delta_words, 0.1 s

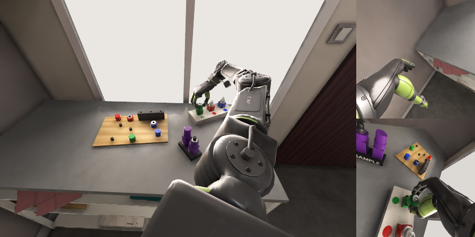R 123 478 657, 0 100 1, -99 0 -15, 29, tips 15 24 124, 24 68 125, 6 68 125, -10 43 55, -22 42 51. L -548 342 72, 0 100 0, 89 0 -46, 96, tips 15 12 123, 21 -106 124, 4 -106 125, -13 -107 122, -28 -104 102. Base. Head -63 41. Camera 573, 0 66 75, 100 0 0

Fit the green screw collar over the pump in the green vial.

R right 1 down 1 near 1 cw 19 close 15t501520495i499491498m500491497r500500500l501500500 L right 2 up 1 tipaway 0 B500500500 E500500
